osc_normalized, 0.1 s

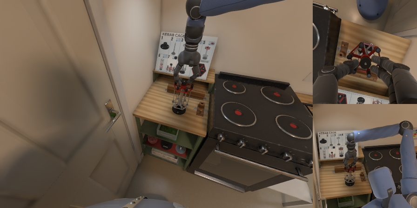R 741 -70 253, 0 0 -100, -1 100 0, 33, tips 0 -28 176, 15 27 178, -15 27 178. Base. Camera 137 8 655, 69 10 -71, 15 -99 0

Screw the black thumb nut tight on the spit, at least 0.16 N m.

[0.002, 0.001, -0.002, 0.007, 0.001, 0.258, 0.57, 0.000, 0.000, 0.000, 0.000, 0.000, 0.000, 0.000, 0.000, 0.000, 0.000, 0.000, 0.000]
